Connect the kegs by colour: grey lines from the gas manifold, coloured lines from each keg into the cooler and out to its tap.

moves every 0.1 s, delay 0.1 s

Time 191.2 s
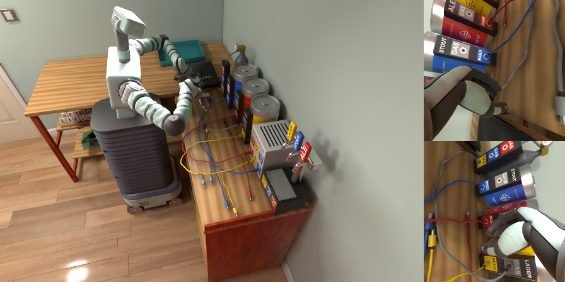C546 R494732541527594477571497571021t513523605i520556605m506556605e464690460 L477756625517593532409503541021t513477604i520444605m505444605e420708689

R475499521502527500500 L478499495498474499500
R475498519502526500500 L479499496498475499500
R477497515502524499500 L481499496498475499500e515515483
R481498511502522499500 L484499496499476500500
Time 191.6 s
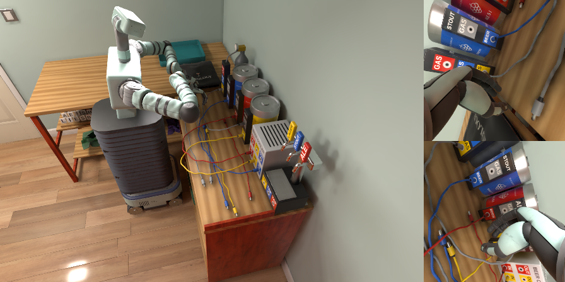C546 R484732550517594471592495539021t513523605i520556605m506556605e478685482 L468756623506594532400506503021t513477604i520444605m505444605e425716682

R486503506501516499500 L489499497500481500500
R490509502501509500500 L493500497500486499500e514497490
R492518500501504501500 L496506498500491500500e511493495
R495525498 L498512499500496500500e502501498
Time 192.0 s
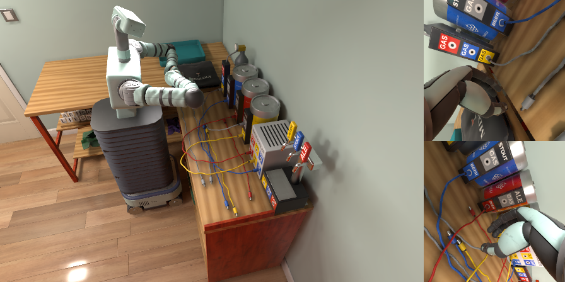C546 R479737551513595470597494524021t513523605i520556605m506556605e481681493 L465757622500595532402506481021t513477604i520444605m505444605e430716677

R497528499 L498517499e496510499
R498527500 L499518500
R498521500 L499515500
R498513499 L498511500
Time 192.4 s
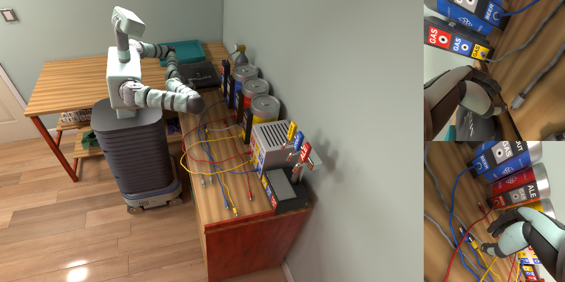C546 R478749551513595470597494524021t513523605i520556605m506556605e481692493 L465765622500595532402506480021t513477604i520444605m505444605e428721677

R498506499 L498505499
L499500499
hold
R499498500
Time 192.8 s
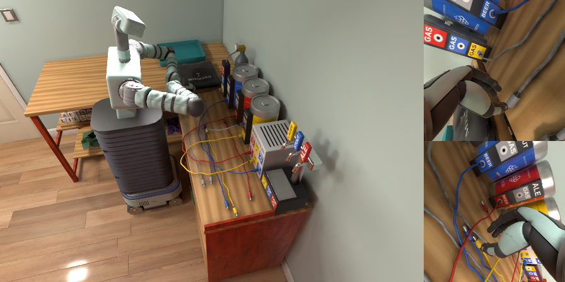C546 R478751551513595470597494524021t513523605i520556605m506556605e481693493 L465767622500595532402506480021t513477604i520444605m505444605e428722677

hold
L499500499
L499503498500501500500
L500508498
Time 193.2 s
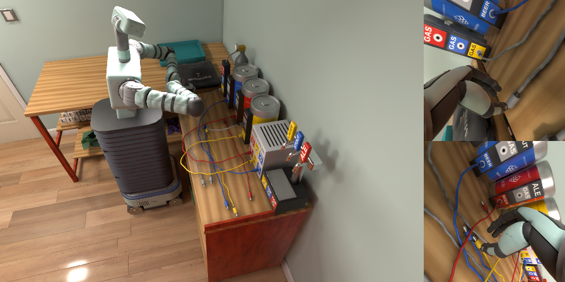C546 R478751551513595470597494524021t513523605i520556605m506556605e481693493 L465768622500595532402506481021t513477604i520444605m505444605e428722677

L500512499500501500500
L499515499
L499514499
L499509499
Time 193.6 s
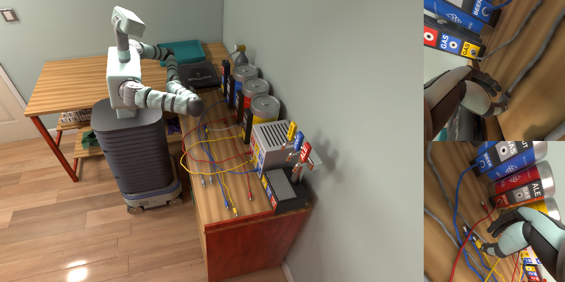C546 R478751551513595470597494524021t513523605i520556605m506556605e481693493 L465775622500595532402506482021t513477604i520444605m505444605e426725676

L499504499
L499501500
hold
hold
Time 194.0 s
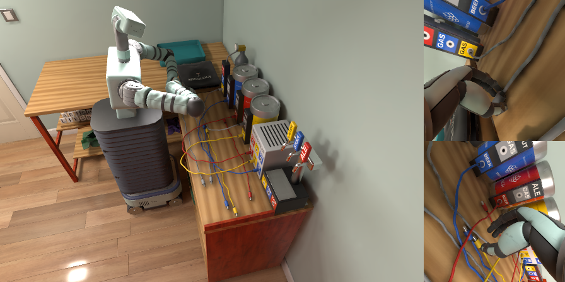C546 R478751551513595470597494524021t513523605i520556605m506556605e481693493 L465776622500595532402506482021t512477604i520444605m505444605e426725676

Lt501498500i500502500m500503500
Lt501496500i500504500m500505500
Lm500505500
Lt500495500i500505500m500505500
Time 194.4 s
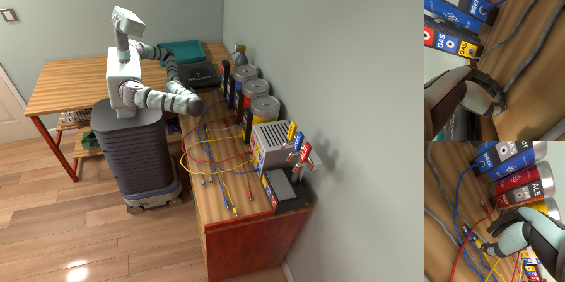C546 R478751551513595470597494524021t513523605i520556605m506556605e481694493 L465775622501595532402507482016t513475604i520445606m506448606e426725676

Lt500501500i500505500m500501500
Li500506500
Li500507499m500500499
Li500508499
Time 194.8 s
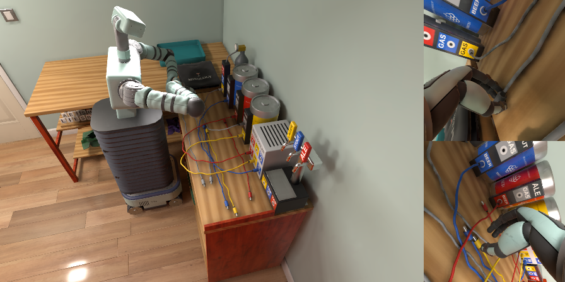C546 R478751551513595470597494524021t513523605i520556605m506556605e481693493 L465775622501595532402507482016t512476605i520447606m506449605e426725676

Li500509499
Li500509499
Lt500498500
Lt501489497i498508496m500504498
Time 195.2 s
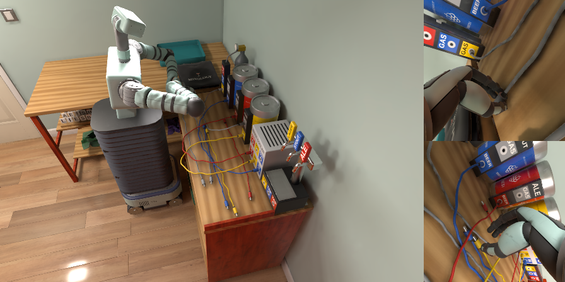C546 R478751551513595470597494524021t513523605i520556605m506556605e481693493 L465775622501595532402507482015t512477605i521450607m506449605e426725676

Lt502480494i497512495m499508497
Lt503475490i497515493m499510495
Lt503477491
Lm500511495
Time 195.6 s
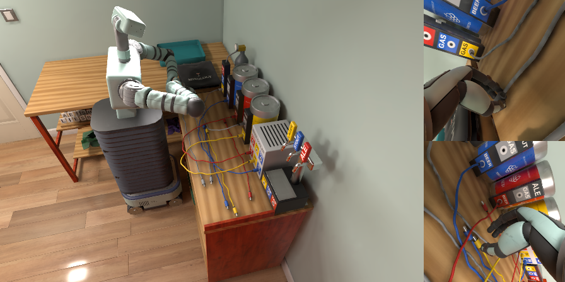C546 R478751551513595470597494524021t513523605i520556605m506556605e481693493 L465775622501595532402507482010t512473604i521451606m505450604e426725676

Li496515494
Lm499510496
hold
L498501500
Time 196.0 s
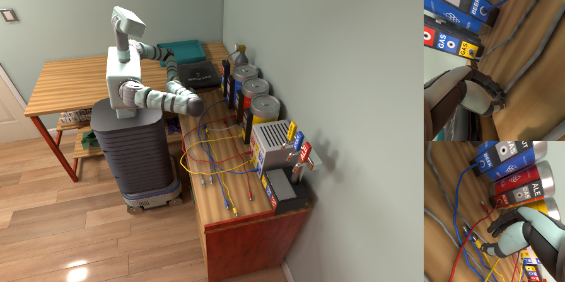C546 R478751551513595470597494524021t513523605i520556605m506556605e481693493 L465775621501595532402507482010t512473604i520451606m506450604e426725676

R499498501 L498498501
L498491501
L498481500t504481493i498514494m499509496
L499469499t504485495i498513495m500507497e507486503
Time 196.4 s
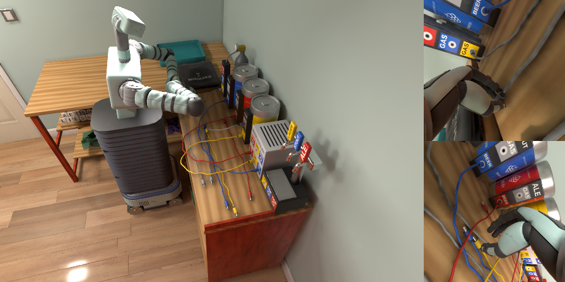C546 R478751551513595470597494524021t513523605i520556605m506556605e481693493 L465772622500595532402506482009t512473604i520451606m505451604e426724676

L500460501
L503453505t503483494
L506449511500500501500t503481493i497514495m499507497
L507448523t503478491i496515494m499508496
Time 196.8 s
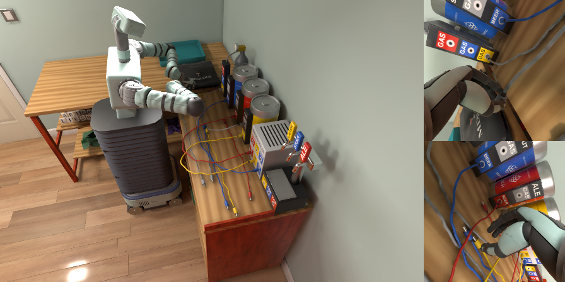C546 R478751551513595470597494524021t513523605i520556605m506556605e481693493 L467749626500595532402505482010t513473604i521451606m505451604e430712680

L505448534t503477491m499509496
R498498502 L500448543500499501500i496516493
R498498506 L494448547e457465530
R497499512 L489447548500500501500e449467527
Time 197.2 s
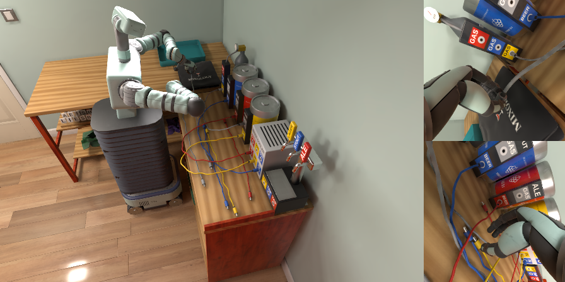C546 R478751552513595470597494524021t513523605i520556605m506556605e482693494 L467729642498595531402504481009t512473604i520451606m505452604e417694693

R496499516 L486448549501500502500
R496500518 L482448548
R496501518e502498524 L479448546500499501500
R497506512e501497519 L475449546
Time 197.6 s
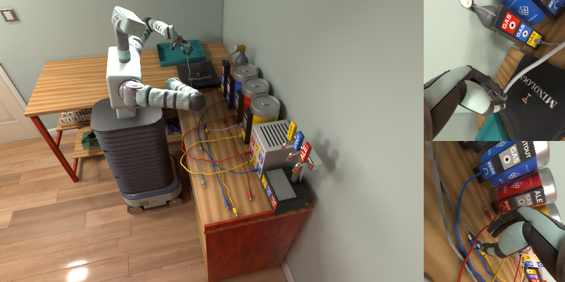C546 R477751560513595470597494524021t513523605i520556605m506556605e483692504 L460707663496595531402502481009t512473604i520451606m505452604e389676700

R498512505 L473450545500499501500
R498514500 L478454543501500501500e433434462
R499515498 L484460541
R500516499 L489473537
